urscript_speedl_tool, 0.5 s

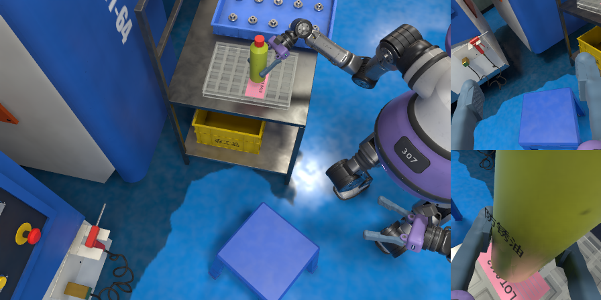R 75 1153 927, -77 43 -48, -53 0 85, 62. L 352 987 287, -84 29 47, 52 16 84, 100. Camera 1989, -4 89 45, 100 4 0

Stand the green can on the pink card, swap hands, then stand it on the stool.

speedl(in_tool([0.024, -0.168, 0.040, 0.47, 0.01, -0.22]), a=5) # right
rq_move(140) # right
speedl(in_tool([0.046, 0.033, 0.078, -0.21, -0.22, 0.07]), a=5) # left
rq_move(20) # left
